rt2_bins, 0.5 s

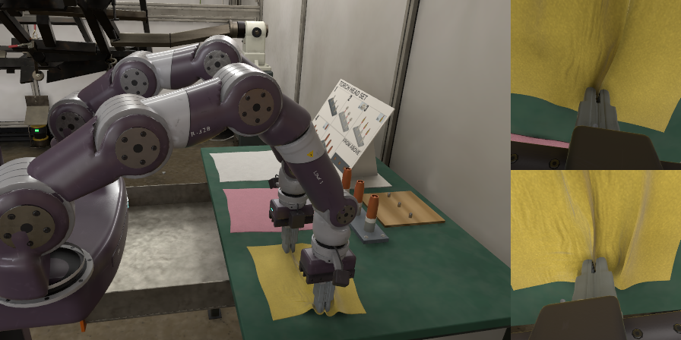R 524 -97 834, 0 0 -100, 100 6 0, 3. L 511 106 834, 0 1 -100, -100 -6 0, 3. Base. Camera 244 -704 1414, 19 89 -41, 98 -20 4

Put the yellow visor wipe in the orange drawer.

0 128 128 142 128 128 128 240 128 128 142 128 128 128 241 128 128 128
